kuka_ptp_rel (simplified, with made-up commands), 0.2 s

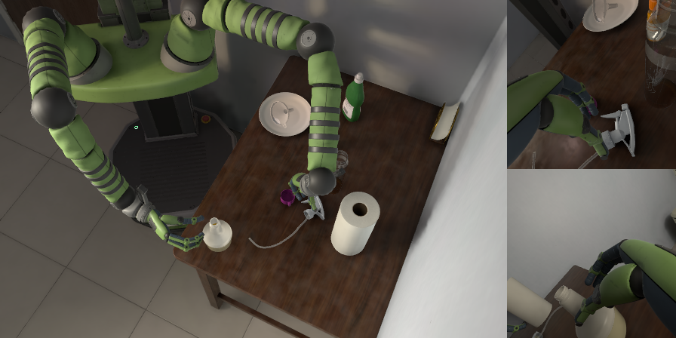R joints -18 77 -11 99 -36 -66 76, 636 152 121, 2 96 -28, 100 0 5, 45, tips 15 13 148, 23 72 143, 6 75 143. L joints 50 60 40 79 129 -78 35, 583 499 83, 19 13 -97, 86 46 23, 48, tips 16 -10 146, 23 -74 144, 6 -73 144. Torso joints 552. Camera 1227 278 1487, -49 4 -87, 13 99 -3

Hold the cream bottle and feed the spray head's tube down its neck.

R: PTP_REL {A1 -0.65, A2 1.60, A3 1.08, A4 -1.86, A5 1.82, A6 0.56, A7 -0.79}
R: GRIP(54.7)
R: SET_thumb({thumb_x -1.0, thumb_y -2.9, thumb_z -1.0})
R: SET_index({index_x -0.2, index_y 1.1, index_z -0.2})
L: PTP_REL {A1 -0.33, A2 1.91, A3 -0.52, A4 -2.28, A5 -0.02, A6 -0.21, A7 -0.63}
L: GRIP(44.7)
L: SET_thumb({thumb_x -0.7, thumb_y -0.1, thumb_z 0.7})
L: SET_index({index_x -0.2, index_y 3.5, index_z 0.0})
L: SET_middle({middle_x 0.0, middle_y 2.7, middle_z 0.0})
